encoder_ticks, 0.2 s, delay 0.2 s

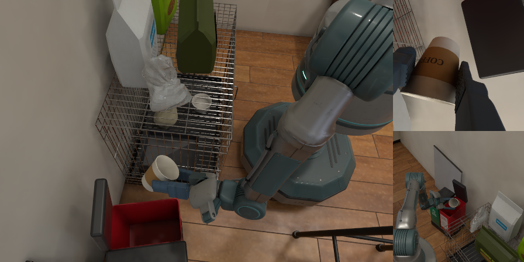R joints -55 83 84 67 -66 23, 571 407 538, 94 -13 -31, 28 78 55, 61. Torso joints 33. Camera 467 626 1190, 2 -53 -85, -99 -11 4
1422,2989,3003,2812,1292,2307,61,33

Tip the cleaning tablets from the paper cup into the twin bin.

1422,3147,2748,2802,1241,2410,60,33
